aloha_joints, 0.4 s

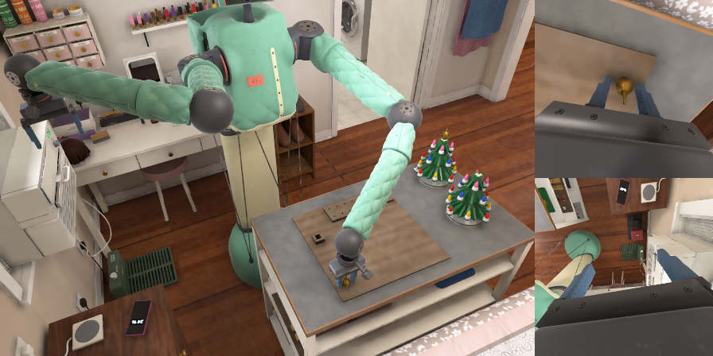R joints 103 10 68 119 69 101 47, 290 -752 1393, 0 0 -100, 0 -100 0, 110. L joints 76 11 -106 73 81 -69 59, 831 -92 828, 0 0 -100, -10 -99 0, 44. Torso joints 817. Base. Camera 1425 -605 1977, -70 31 -65, 47 88 -9
[1.331, 0.200, -1.842, 1.272, 1.420, -1.196, 1.032, 0.40, 1.801, 0.168, 1.183, 2.071, 1.205, 1.761, 0.824, 1.00, 0.817, 0.000, 0.000, 0.000]

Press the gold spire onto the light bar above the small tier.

[1.332, 0.199, -1.841, 1.271, 1.422, -1.199, 1.031, 0.00, 1.801, 0.167, 1.183, 2.071, 1.205, 1.761, 0.824, 1.00, 0.817, 0.000, 0.000, 0.000]
